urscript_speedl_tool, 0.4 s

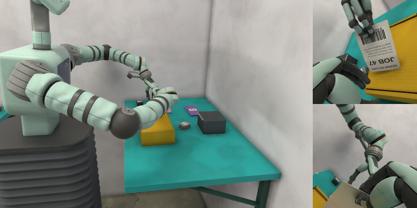R -11 374 1021, -15 79 60, -18 -62 77, 0, tips 11 34 103, 16 42 105, 4 45 104. L -23 404 1132, 0 100 0, -79 0 62, 31, tips 12 -18 104, 17 -61 105, 4 -61 105. Base. Camera 541, 0 36 93, 100 0 0

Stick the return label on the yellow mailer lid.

speedl(in_tool([0.005, -0.075, 0.015, 0.00, 0.00, 0.00]), a=5) # right
rq_move(255) # right
set_thumb([0.002, -0.011, 0.006]) # right
set_index([0.000, 0.008, 0.004]) # right
set_middle([-0.003, -0.001, 0.002]) # right
speedl(in_tool([0.043, -0.041, 0.030, 0.00, 0.00, -0.02]), a=5) # left
rq_move(156) # left
set_thumb([0.000, 0.000, 0.000]) # left
set_index([0.000, 0.000, 0.000]) # left
set_middle([0.000, 0.000, 0.000]) # left
set_base([0.000, 0.000, 0.000])
